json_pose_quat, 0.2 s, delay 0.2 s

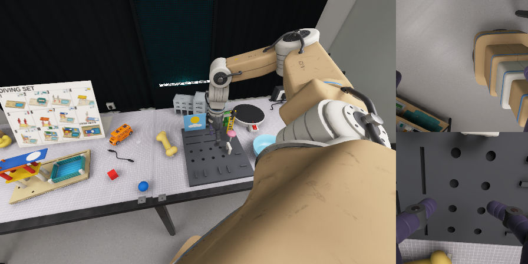R 321 -471 863, 0 0 -100, -80 61 0, 53, tips 0 -35 146, 0 34 146. L 405 356 1135, 0 0 -100, 0 -100 0, 126, tips 0 75 146, 0 -74 147. Base. Head -50 45. Camera 73 -65 1375, 45 -54 -71, -77 -64 0
{"right": {"position": [0.321, -0.471, 0.863], "rotation": [0.001, 0.444, -0.896, 0.002], "gripper": 0.053, "thumb": [0.000, -0.035, 0.146], "index": [0.000, 0.034, 0.146]}, "left": {"position": [0.405, 0.356, 1.135], "rotation": [0.000, -1.000, 0.000, 0.002], "gripper": 0.126, "thumb": [0.000, 0.075, 0.146], "index": [0.000, -0.074, 0.147]}, "base": [0.000, 0.000, 0.000], "head": [-0.871, 0.784]}

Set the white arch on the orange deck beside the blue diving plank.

{"right": {"position": [0.320, -0.472, 0.863], "index": [0.000, 0.035, 0.146]}, "left": {"position": [0.404, 0.355, 1.136], "rotation": [0.000, -1.000, 0.000, 0.001]}, "base": [-0.036, -0.031, -0.048], "head": [-0.868, 0.783]}
